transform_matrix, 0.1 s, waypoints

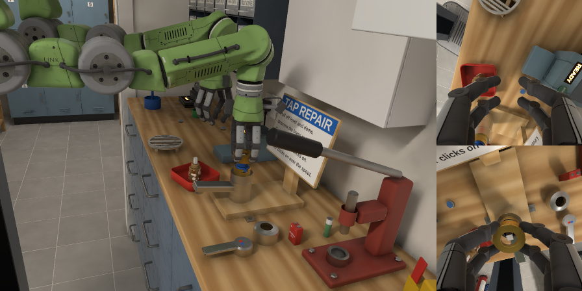R 581 -96 143, 0 0 -100, -7 -100 0, 27, tips 20 -21 145, 18 22 145, -18 20 145, -18 -21 145. L 541 122 163, 0 0 -100, 84 54 0, 27, tips 18 21 147, 18 -21 147, -18 -22 147, -18 22 147. Base. Camera 379 -820 477, 17 90 -39, 98 -16 6
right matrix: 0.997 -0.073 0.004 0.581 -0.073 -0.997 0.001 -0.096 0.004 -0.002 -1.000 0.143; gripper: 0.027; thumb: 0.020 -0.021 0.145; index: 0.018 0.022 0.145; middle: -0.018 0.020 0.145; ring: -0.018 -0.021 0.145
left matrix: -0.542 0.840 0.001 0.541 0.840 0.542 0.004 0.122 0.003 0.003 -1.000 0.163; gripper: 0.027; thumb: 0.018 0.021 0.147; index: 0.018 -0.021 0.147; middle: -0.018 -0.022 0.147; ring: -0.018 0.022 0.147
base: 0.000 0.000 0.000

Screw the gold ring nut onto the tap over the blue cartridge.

right matrix: 0.997 -0.073 0.004 0.581 -0.073 -0.997 0.002 -0.096 0.004 -0.002 -1.000 0.141; gripper: 0.012; thumb: 0.018 0.008 0.131; index: 0.021 -0.019 0.121; middle: -0.016 -0.020 0.121; ring: -0.015 0.019 0.121
left matrix: -0.540 0.842 0.005 0.541 0.842 0.540 -0.006 0.122 -0.008 0.001 -1.000 0.163; thumb: 0.018 0.022 0.146; middle: -0.018 -0.021 0.146; ring: -0.018 0.021 0.146
